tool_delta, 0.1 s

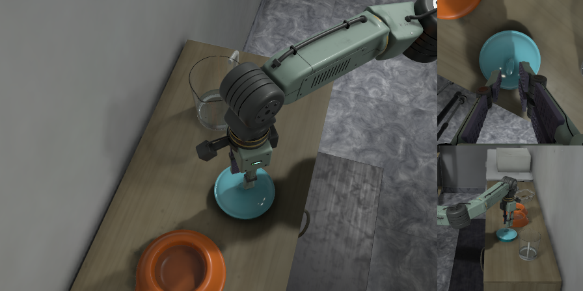R 35 729 358, 0 100 0, -29 0 96, 25. Camera 830, -2 87 50, 100 2 0

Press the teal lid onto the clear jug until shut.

R500500503501499502506
